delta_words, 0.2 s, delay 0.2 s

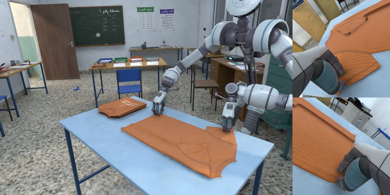R 78 645 1411, -1 100 0, -73 -1 -68, 15, tips 21 40 154, 30 76 155, 6 75 155. L 489 645 1139, 1 100 1, 36 -1 93, 18, tips 21 -38 154, 30 -76 155, 6 -76 155. Base. Camera 666, -1 34 94, 100 4 0

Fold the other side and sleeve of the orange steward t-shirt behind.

R left 3 down 4 near 3 tipaway 0 close 15t500508500i500492500m500492500 L left 2 down 3 near 6 tipaway 0 close 16t500491500i500509500m500508500 B500500500
